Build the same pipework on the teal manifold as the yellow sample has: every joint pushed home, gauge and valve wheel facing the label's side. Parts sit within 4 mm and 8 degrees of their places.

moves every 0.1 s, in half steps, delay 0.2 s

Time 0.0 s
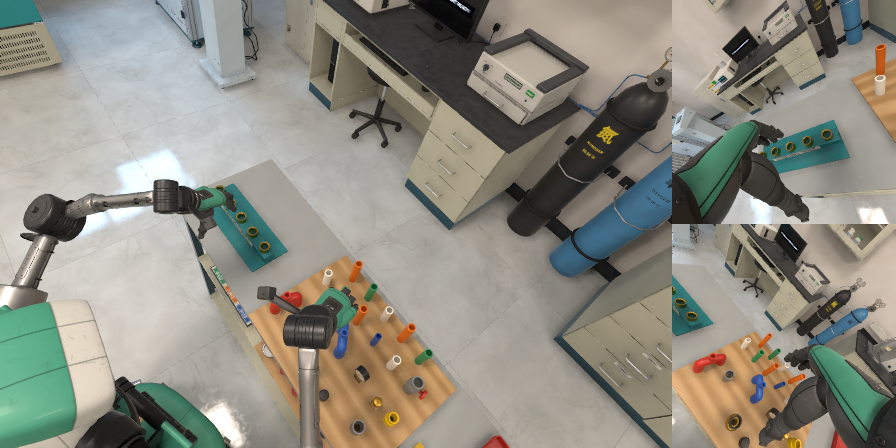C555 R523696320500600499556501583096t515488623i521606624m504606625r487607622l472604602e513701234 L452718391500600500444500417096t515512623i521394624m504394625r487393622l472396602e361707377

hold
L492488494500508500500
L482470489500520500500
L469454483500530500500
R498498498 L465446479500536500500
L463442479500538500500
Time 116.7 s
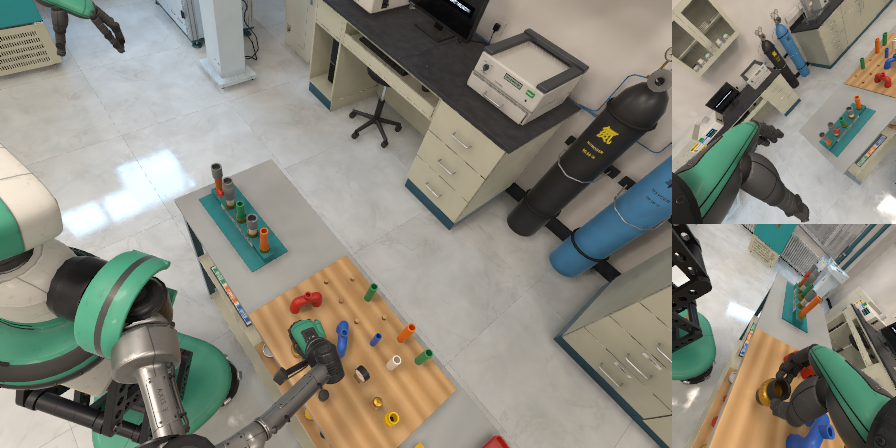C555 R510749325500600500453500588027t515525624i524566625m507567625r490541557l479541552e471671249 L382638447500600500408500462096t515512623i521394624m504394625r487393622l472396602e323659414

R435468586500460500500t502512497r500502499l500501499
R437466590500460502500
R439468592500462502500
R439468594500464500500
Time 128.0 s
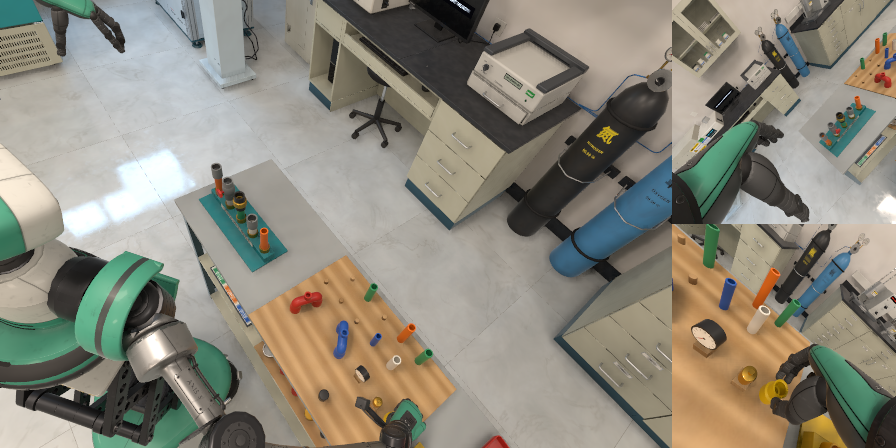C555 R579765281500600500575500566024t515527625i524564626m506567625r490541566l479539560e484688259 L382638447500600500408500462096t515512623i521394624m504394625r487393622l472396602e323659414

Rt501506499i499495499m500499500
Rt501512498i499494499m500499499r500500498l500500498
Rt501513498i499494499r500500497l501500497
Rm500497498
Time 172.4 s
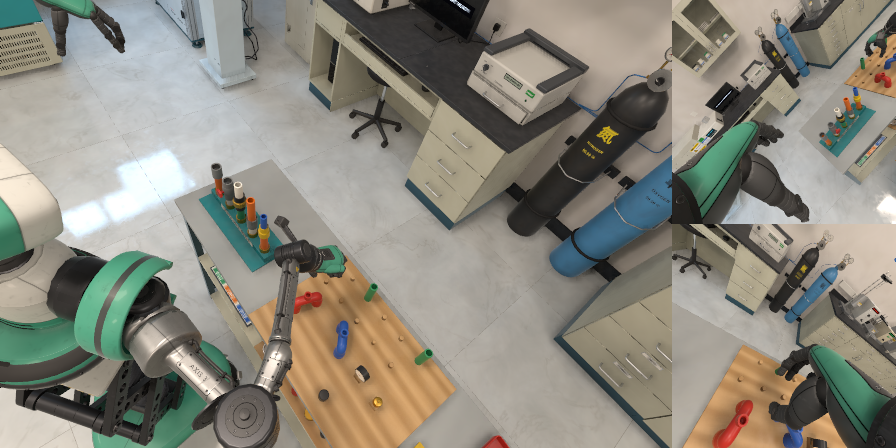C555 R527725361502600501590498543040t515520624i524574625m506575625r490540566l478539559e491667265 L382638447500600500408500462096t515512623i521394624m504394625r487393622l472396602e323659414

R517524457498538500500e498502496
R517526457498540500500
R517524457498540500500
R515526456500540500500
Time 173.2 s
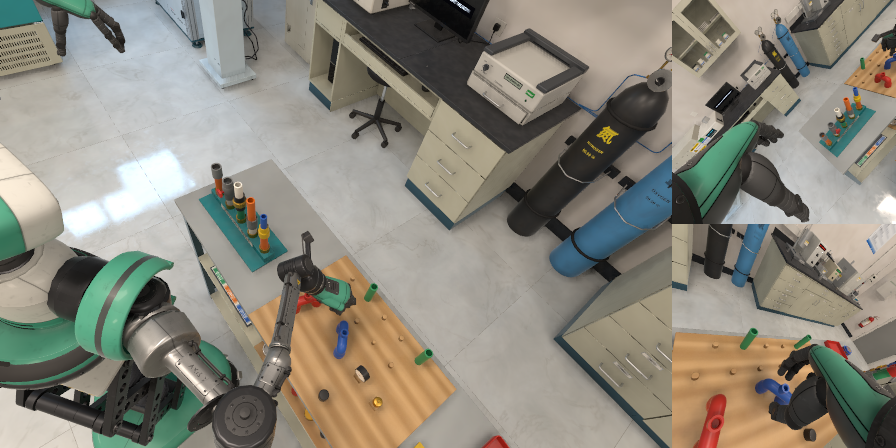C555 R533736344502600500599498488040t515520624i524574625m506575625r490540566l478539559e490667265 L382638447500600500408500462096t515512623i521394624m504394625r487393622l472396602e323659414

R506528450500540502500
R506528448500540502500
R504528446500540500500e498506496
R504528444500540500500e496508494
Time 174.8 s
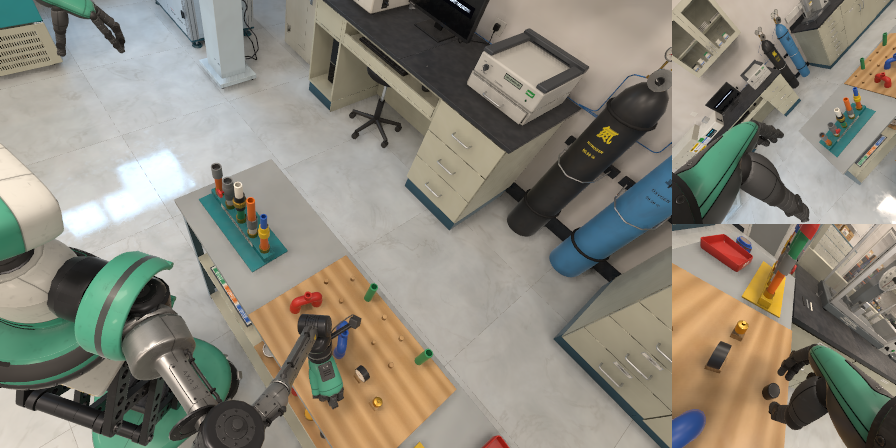C555 R533759295500600499536499407040t515520624i524574625m506575625r490540566l478539559e483668258 L382638447500600500408500462096t515512623i521394624m504394625r487393622l472396602e323659414

hold
hold
R500498500
hold
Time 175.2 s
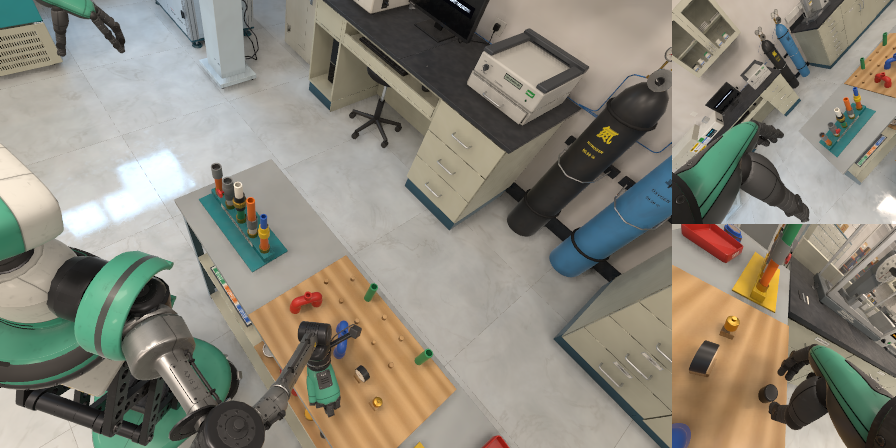C555 R532762294500600499535499406040t515520624i524574625m506575625r490540566l478539559e484668258 L382638447500600500408500462096t515512623i521394624m504394625r487393622l472396602e323659414

R500504500
R500512500498500500500
R500522500t500505500i500496500m500495500
R500530500
R500532500i500496500m500495500
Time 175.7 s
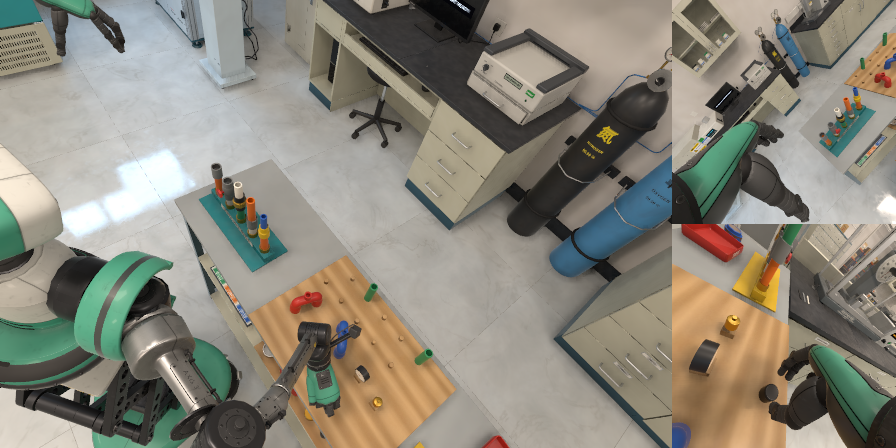C555 R532764294500600498535499406039t515520624i524574625m506574625r490540566l478539559e485669260 L382638447500600500408500462096t515512623i521394624m504394625r487393622l472396602e323659414

R500526500t500504500i500496500m500495500
R500518500i500496500m500495500
R500510500t500504500i500496500m500495500
Rt500504500i500496500m500495500
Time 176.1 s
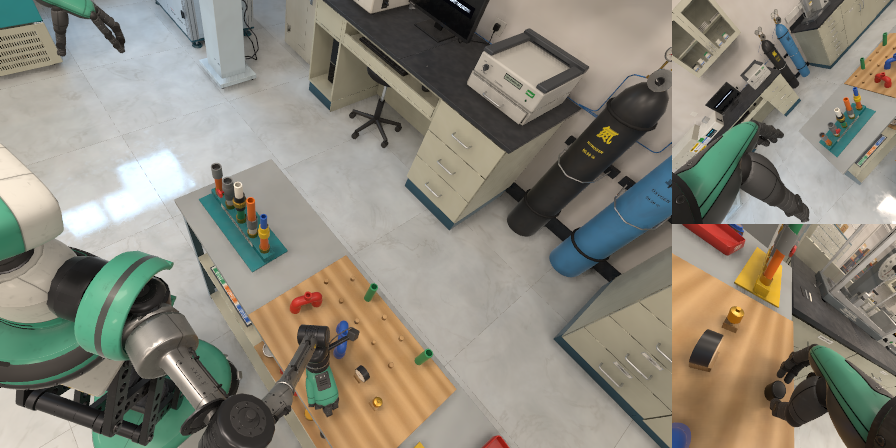C555 R532770294500600498535499406027t515525624i524568625m506567625r490540566l478539559e488670262 L382638447500600500408500462096t515512623i521394624m504394625r487393622l472396602e323659414

Rt500499500i500496500m500495500
Rt500502499i500499500m500499499
Rt500508498i500498499m500498498r500501498l501501499
Rt501514497i499497499m500497498r500500497l501500497
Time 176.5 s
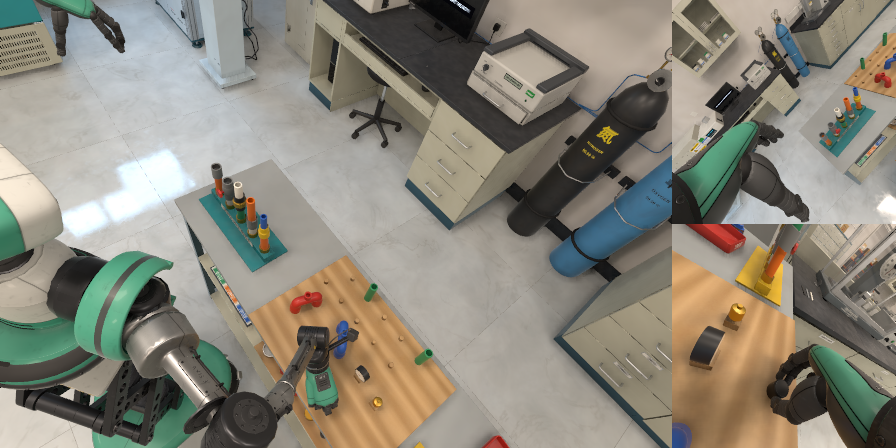C555 R532770294500600498535498406023t515525625i524564625m506563626r490540566l478539559e488670262 L382638447500600500408500462096t515512623i521394624m504394625r487393622l472396602e323659414

R500498500m500495498r500500497l501500497
R500484500i499495498m500494498r500500497l501500497
R500466502500498500500i499494498r500500497
R502446514500494500500r500500497l500500498e479492481
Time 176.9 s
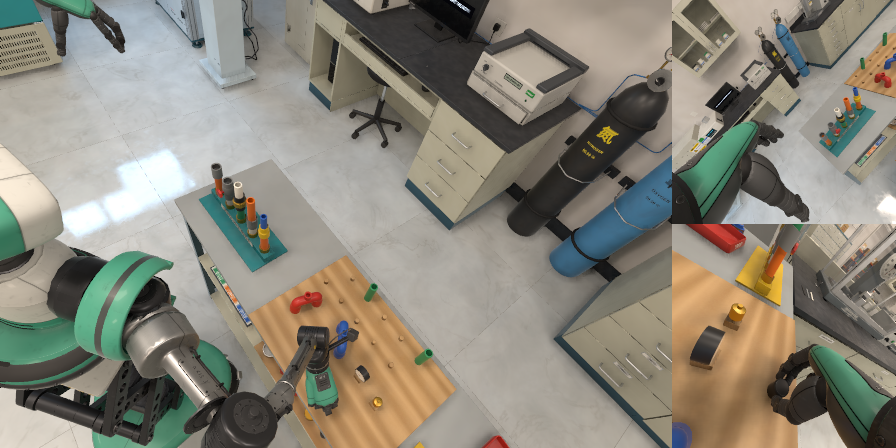C555 R533770294500600498535499406021t515529624i523566625m506564625r490540563l479539557e488670262 L382638447500600500408500462096t515512623i521394624m504394625r487393622l472396602e323659414

R507436530500488500500r500500497l500500498
R510434554500476500500
R512440574500466500500r500501497l500501498
R511450582500462500500
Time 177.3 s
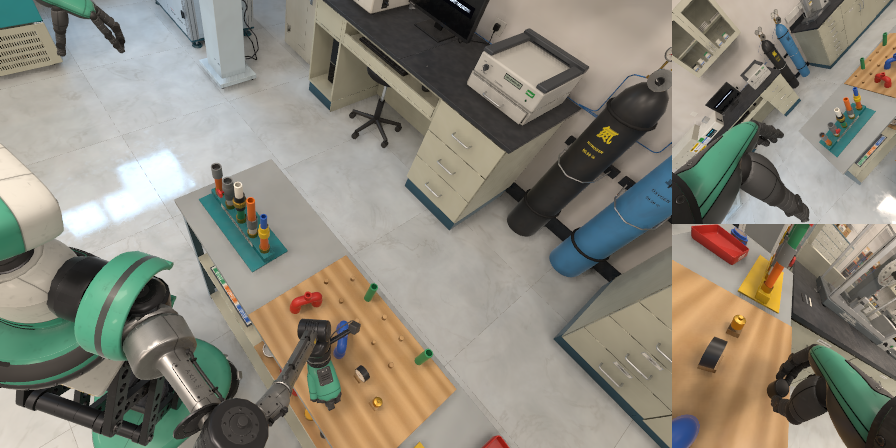C555 R533759298500600499540499409021t515529624i523565625m507564625r490540559l479539554e485668259 L382638447500600500408500462096t515512623i521394624m504394625r487393622l472396602e323659414

R510460580500460500500
R506464574500460500500r499501499l500501499
R504466572502460500500e512506512
R500468568502460500500e510508512
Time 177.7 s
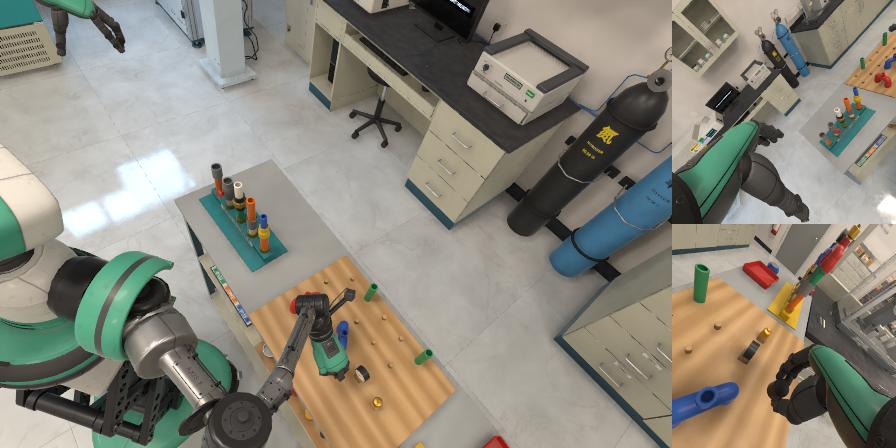C555 R536750314500600498563499423021t515529624i523565625m507564625r490541557l479540552e488667263 L382638447500600500408500462096t515512623i521394624m504394625r487393622l472396602e323659414

R498470564502460498500r500502499l500501499
R496472560500460500500
R496472558500460500500
R494474558500460500500
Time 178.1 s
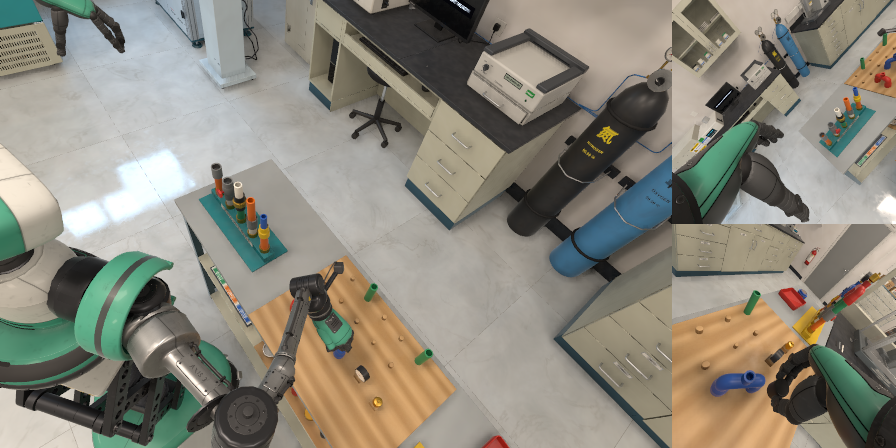C555 R536743327501600499582499443021t515529624i523565625m507564625r490542556l478542551e490668265 L382638447500600500408500462096t515512623i521394624m504394625r487393622l472396602e323659414

R490474556502460500500
R490474554502460500500
R488474550502460500500
R486476550500460500500
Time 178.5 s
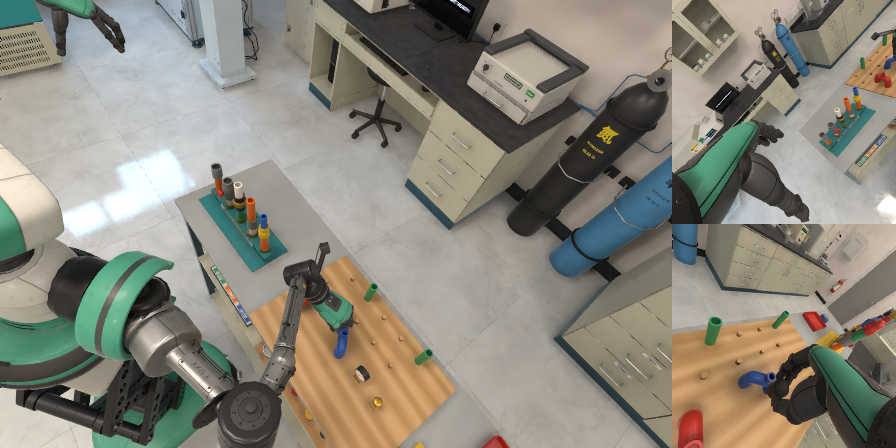C555 R534738339500600499595499469021t515529624i523565625m507564625r490543556l478542551e491668266 L382638447500600500408500462096t515512623i521394624m504394625r487393622l472396602e323659414

R486474550502462500500e504510504
R483476549502462500500
R483476549502460500500
R479478547500460500500
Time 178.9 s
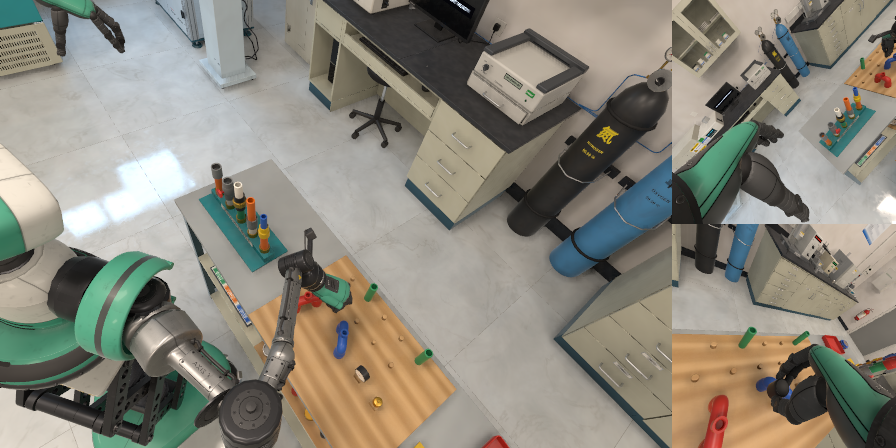C555 R531732351500600500600500499021t515529624i523565625m507564625r490543556l478542551e492669267 L382638447500600500408500462096t515512623i521394624m504394625r487393622l472396602e323659414

R479476547500460500500
R477476545500460500500
R475476545502460500500
R473476543502460500500
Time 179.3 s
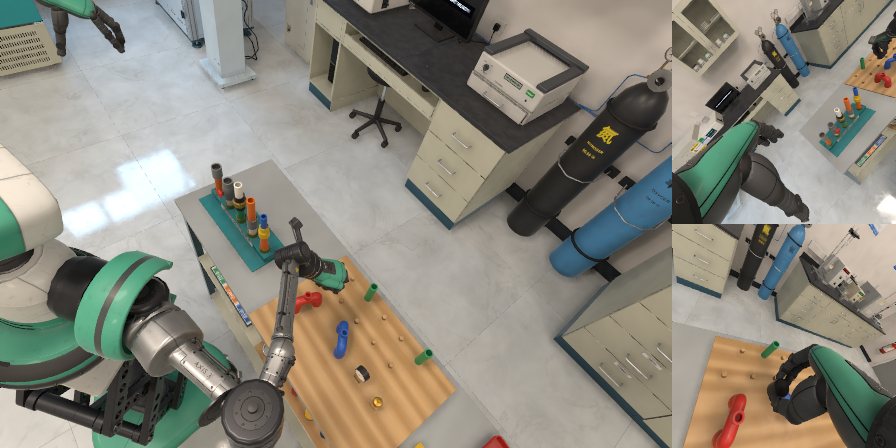C555 R527729359500600500597500524021t515529624i523565625m507564625r490543556l478542551e493669268 L382638447500600500408500462096t515512623i521394624m504394625r487393622l472396602e323659414

R473476543502460500500
R471478543500460500500
R469478543500460500500
R467478543500460500500
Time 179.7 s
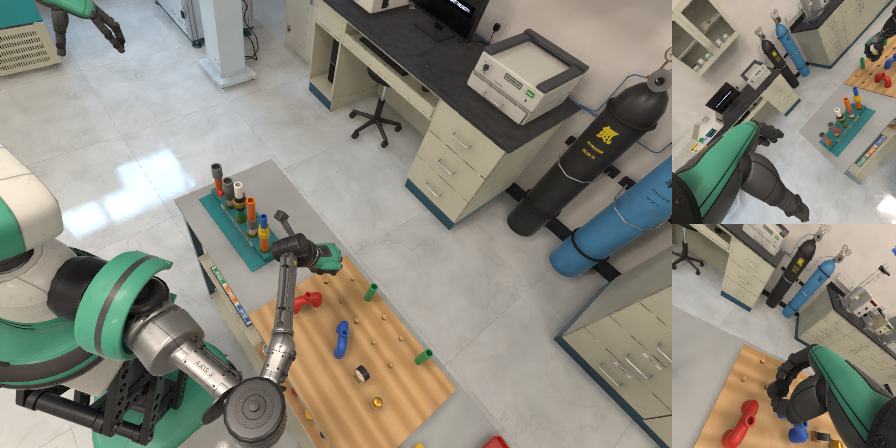C555 R521723369500600500585500553021t515529624i523565625m507564625r490543556l478542551e495670270 L382638447500600500408500462096t515512623i521394624m504394625r487393622l472396602e323659414

R465478541502462500500e510512516
R463478541502462500500
R461478541500460500500
R459478541500460500500
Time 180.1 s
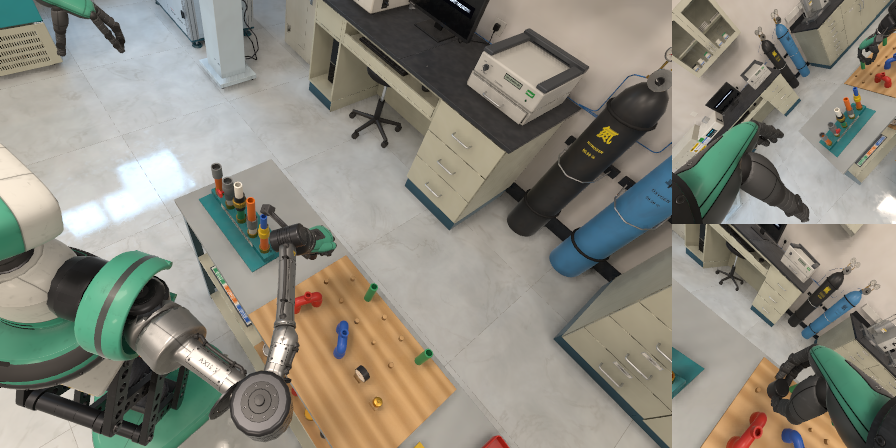C555 R515720377500600500569500572021t515529624i523565625m507564625r490543556l478542551e497671273 L382638447500600500408500462096t515512623i521394624m504394625r487393622l472396602e323659414

R455480541500460500500
R451480542500460500500
R447482542500460502500
R443484540500460502500
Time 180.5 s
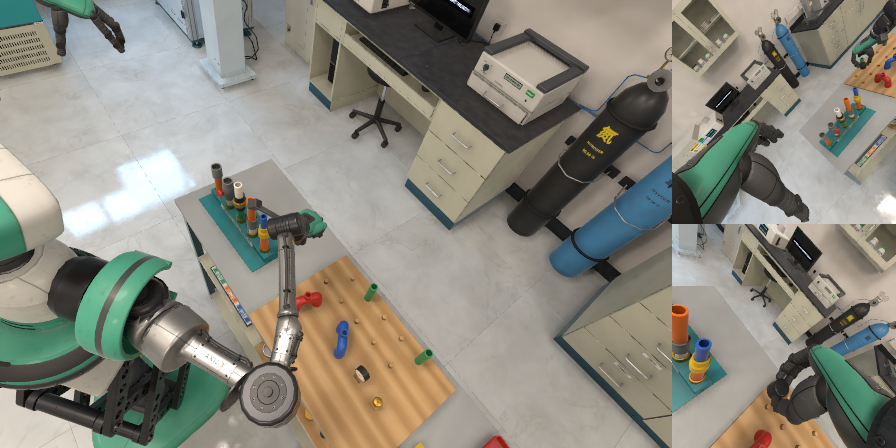C555 R507715385500600500546500589021t515529624i523565625m507564625r490543556l478542551e501672279 L382638447500600500408500462096t515512623i521394624m504394625r487393622l472396602e323659414

R441486540500460500500
R435490542500460500500
R431494542500462500500
R433498538500466500500
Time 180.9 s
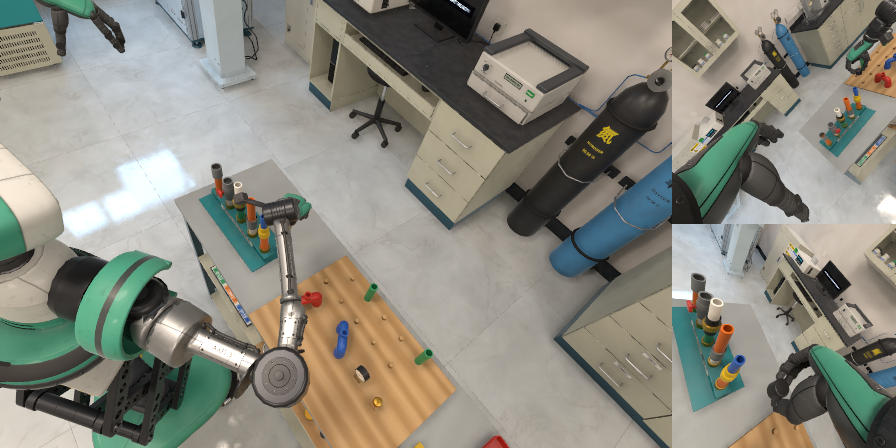C555 R495713394500600500520500598021t515529624i523565625m507564625r490543556l478542551e505674288 L382638447500600500408500462096t515512623i521394624m504394625r487393622l472396602e323659414

R443502532502472500500
R461510521502482502500
R478516511500492502500
R492512502
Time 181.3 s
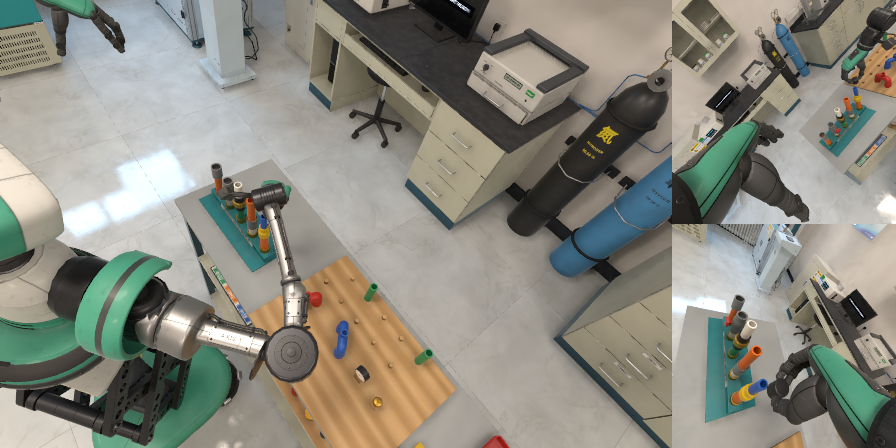C555 R482713401500600500497500600021t515529624i523565625m507564625r490543556l478542551e507676296 L382638447500600500408500462096t515512623i521394624m504394625r487393622l472396602e323659414

hold
hold
hold
R500500500
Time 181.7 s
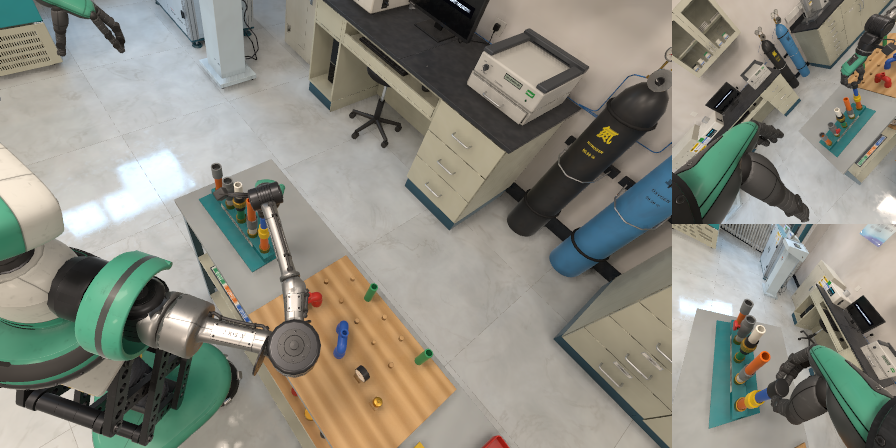C555 R481715402499600500495500600021t515529624i523565625m507564625r490543556l478542551e507676297 L382638447500600500408500462096t515512623i521394624m504394625r487393622l472396602e323659414

R500504500502498500500
R502508500
R502508498502500500500
R500508498
R500510500502500500500
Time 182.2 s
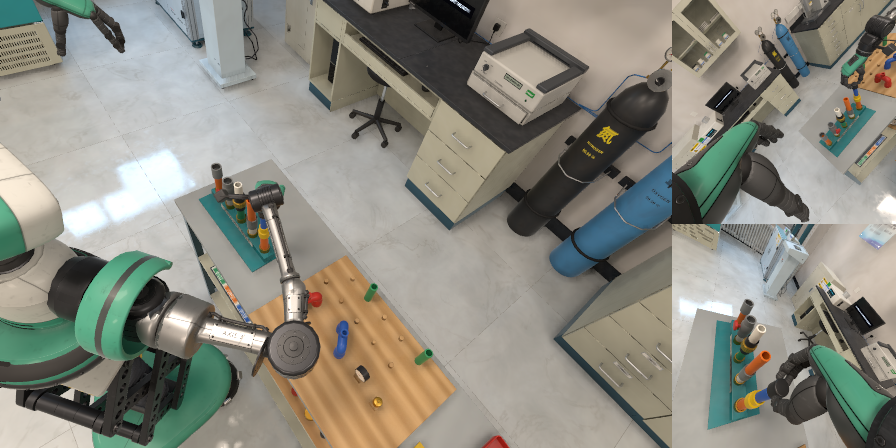C555 R481716402500600501495499600021t515529624i523565625m507564625r490543556l478542551e507676296 L382638447500600500408500462096t515512623i521394624m504394625r487393622l472396602e323659414

R500512500
R500512500
R500510500
R500510500
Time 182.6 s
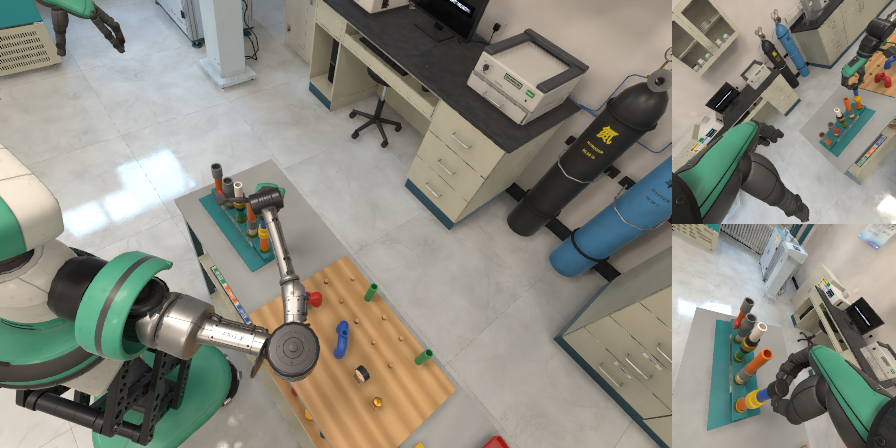C555 R481718402499600502495498600021t515529624i523565625m507564625r490543556l478542551e507676295 L382638447500600500408500462096t515512623i521394624m504394625r487393622l472396602e323659414

R500510498
R500510498
R500512500
R500512500
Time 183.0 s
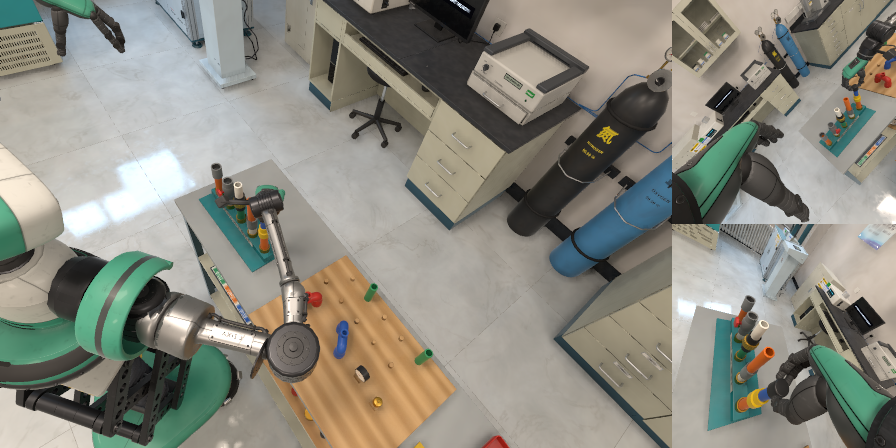C555 R481720402500600502495498600021t515529624i523565625m507564625r490543556l478542551e507676295 L382638447500600500408500462096t515512623i521394624m504394625r487393622l472396602e323659414

R500512500
R500510500
R500508500
R498506500
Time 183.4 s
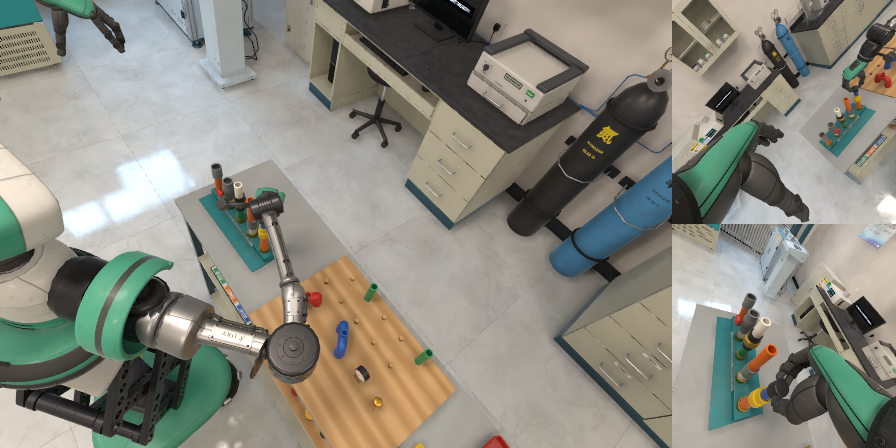C555 R481723402499600502495498600021t515529624i523565625m507564625r490543556l478542551e507676295 L382638447500600500408500462096t515512623i521394624m504394625r487393622l472396602e323659414

hold
hold
hold
R500502500t500508498i500496500m499496499
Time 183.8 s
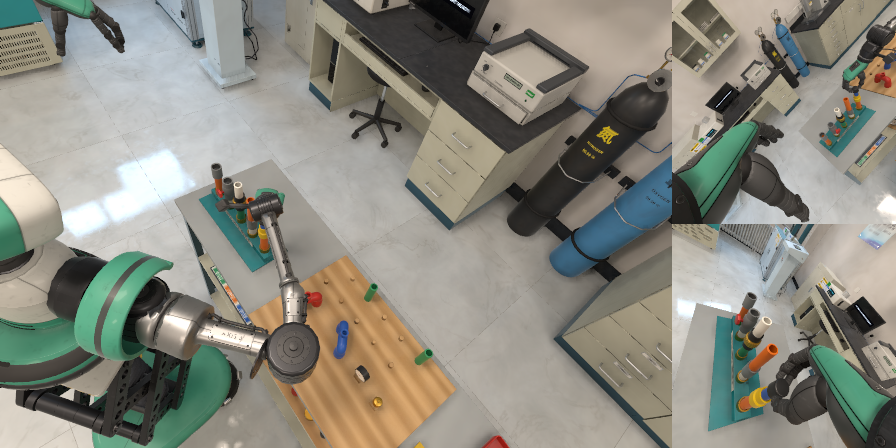C555 R481723402500600502495498600021t515529624i524565625m506564625r490543556l478542551e507676295 L382638447500600500408500462096t515512623i521394624m504394625r487393622l472396602e323659414

R500500500t500503500i500499500m500499500
Rt500499500i500501500m500501500
Rt500499500
Rt500498500i500502500m500502500
R500498500t500498500i500503500m500503500
R500484498t500494500i500506500m500507500r500499501l500499501
R502466498t500495500r500500503
R508446496r500499504l501498505
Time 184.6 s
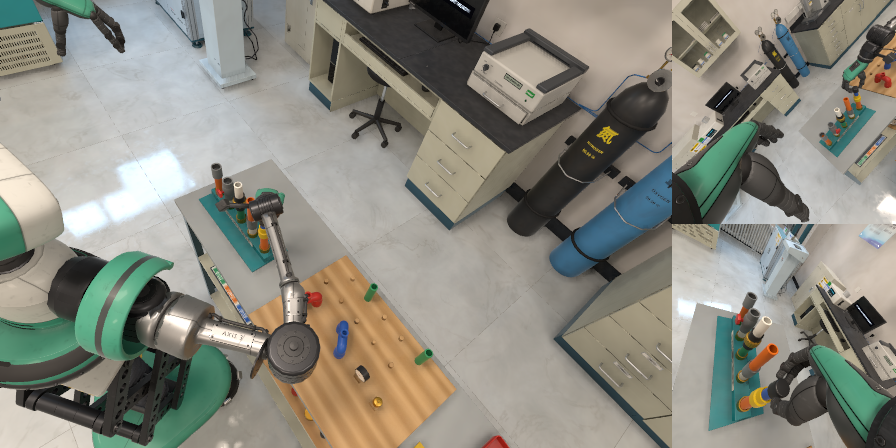C555 R481722402499600502495498600029t515525624i524569625m506568625r490543556l478542551e507676295 L382638447500600500408500462096t515512623i521394624m504394625r487393622l472396602e323659414

R520434491500502500500m500502500r500497504l501499503
R549438480500504500500r500498506l501499506
R579452470500506500500r500500504
R599480461498508500500r500501503l500499504e487500452
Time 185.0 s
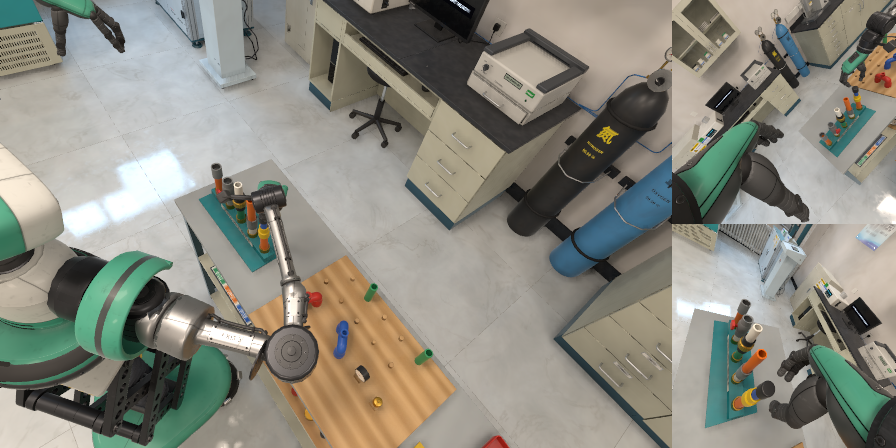C555 R486711400500600502496498600036t515521624i524573625m506573625r490540562l479540555e506675293 L382638447500600500408500462096t515512623i521394624m504394625r487393622l472396602e323659414

R605506457498510502500r500500502e483500455
R605528459498510500500e483498457
R603542459498510500500e485496466
R599548461500510500500r500500501
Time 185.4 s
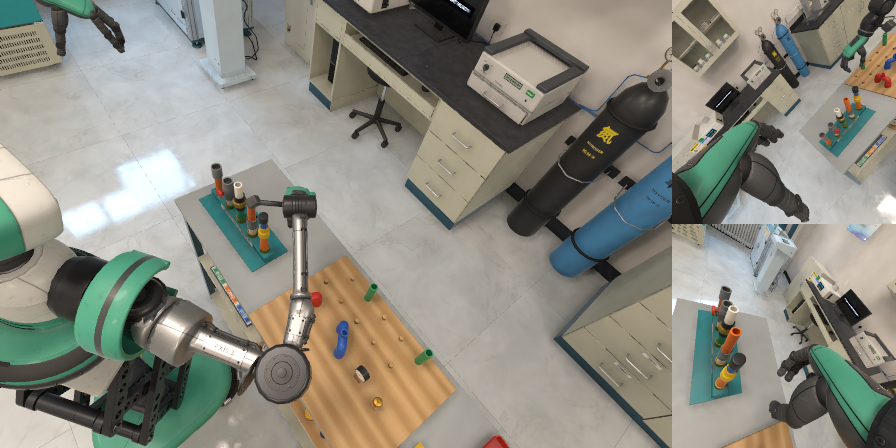C555 R506710392499600501502499600037t515521624i524573625m506573625r490540565l478539559e503674284 L382638447500600500408500462096t515512623i521394624m504394625r487393622l472396602e323659414

R597552461500510500500
R595558461498510498500
R595556463498510498500
R593556463500510500500
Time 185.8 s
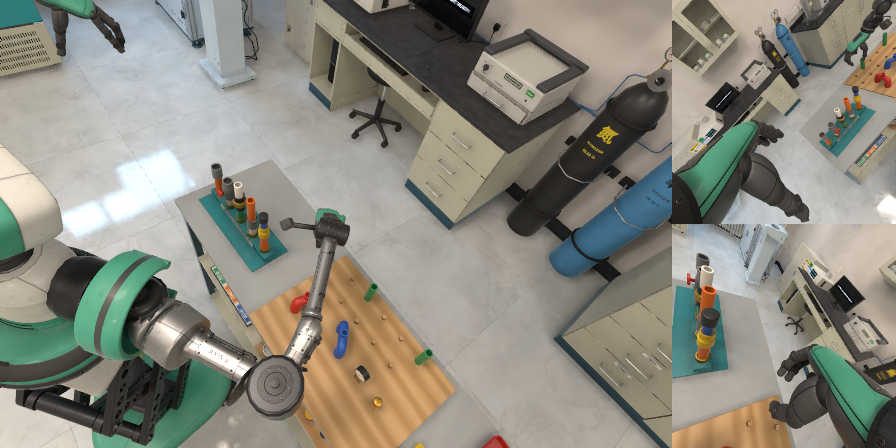C555 R526721384499600501509499600037t515521624i524573625m506573625r490540566l478539559e501673279 L382638447500600500408500462096t515512623i521394624m504394625r487393622l472396602e323659414

R593558463500510500500
R595558463500510498500
R593556463498510498500
R591552463498510498500
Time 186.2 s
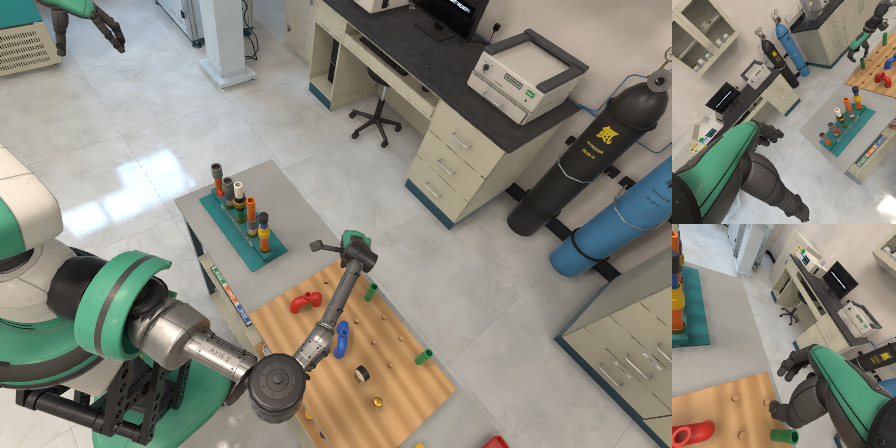C555 R548734375499600500517500599037t515521624i524573625m506573625r490540566l478539559e502674281 L382638447500600500408500462096t515512623i521394624m504394625r487393622l472396602e323659414

R583546467500508500500
R573538472500506500500
R559528476500504498500
R536524485
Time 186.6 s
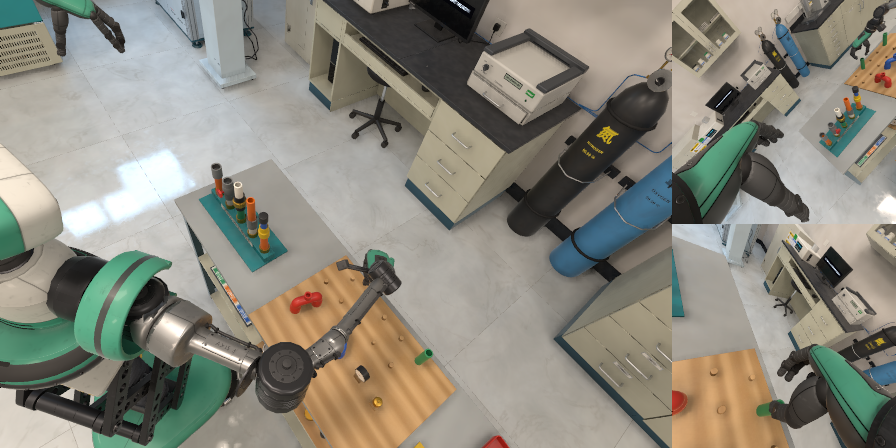C555 R562743369498600500521501598037t515521624i524573625m506573625r490540566l478539559e504676286 L383638447500600500408500462096t515512623i521394624m504394625r487393622l472396602e323659414

R516522494
R504514498
hold
hold
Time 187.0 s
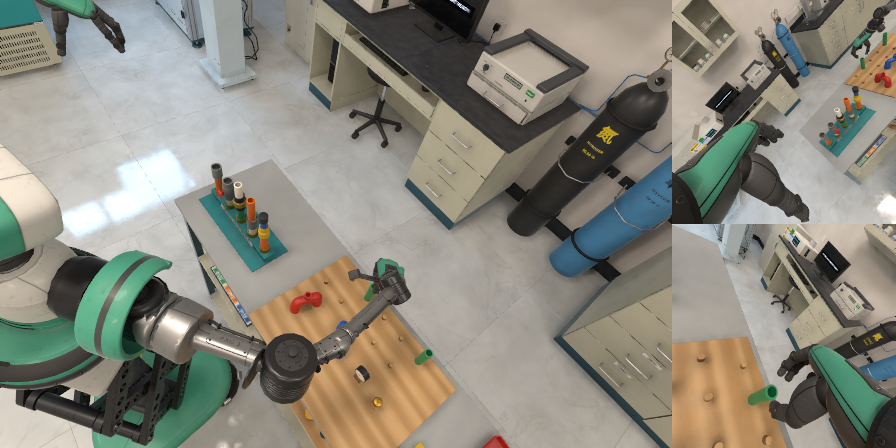C555 R567747367499600500522501598037t515521624i524573625m506573625r490540566l478539559e505677289 L382638447500600500408500462096t515512623i521394624m504394625r487393622l472396602e323659414

hold
R500510500500502500500
R500520502t500503500i500498500m500497500
R500532502t500505500i500496500m500495500
R500536502t500505500i500496500m500495500
